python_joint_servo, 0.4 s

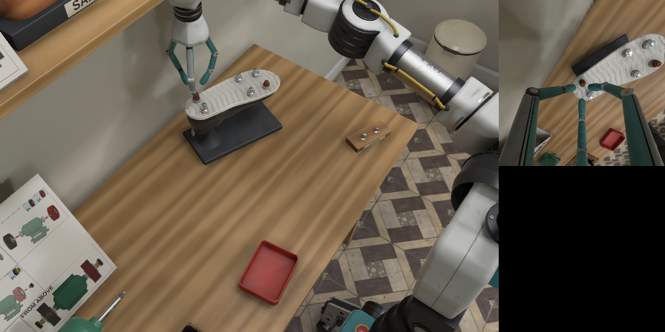R joints 106 8 -91 31 -85 100 13, 735 -55 228, 0 0 -100, -98 -18 0, 29, tips 0 -21 200, 18 10 200, -18 11 200. Torso joints 296. Base. Camera 113 537 1071, 35 -47 -81, -78 -63 3
arm.servo_j([1.848, 0.138, -1.588, 0.537, -1.479, 1.743, 0.225])
arm.gripper.move(0.029)
arm.move_thumb(0.000, -0.021, 0.200)
arm.move_index(0.018, 0.010, 0.200)
arm.move_middle(-0.018, 0.011, 0.200)
torso.move(0.296)
base.move(0.000, 0.000, 0.000)

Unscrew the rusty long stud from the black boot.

arm.servo_j([1.841, 0.134, -1.595, 0.521, -1.486, 1.736, 0.210])
arm.move_index(0.018, 0.011, 0.200)
arm.move_middle(-0.019, 0.010, 0.200)
